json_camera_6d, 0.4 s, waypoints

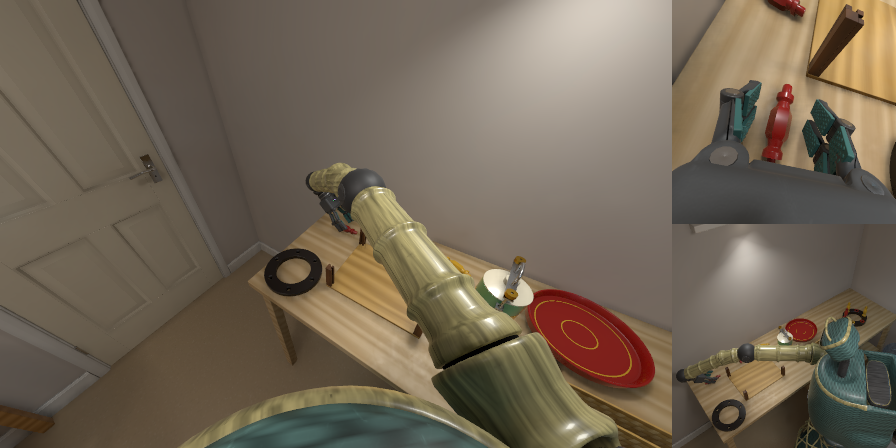R 47 -4 1018, 59 79 15, -55 53 -64, 66. Base. Head -8 40. Camera 700, 0 -76 -64
{"arm": {"position": [0.047, -0.004, 1.018], "rotation": [0.586, -0.301, -0.752, -0.551, 0.533, -0.642], "gripper": 0.066}, "base": [0.000, 0.000, 0.000], "head": [-0.139, 0.699]}

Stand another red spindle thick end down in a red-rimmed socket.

{"arm": {"position": [0.047, 0.008, 1.027], "rotation": [0.589, -0.291, -0.754, -0.559, 0.528, -0.640], "gripper": 0.026}, "base": [0.000, 0.000, 0.000], "head": [-0.139, 0.699]}
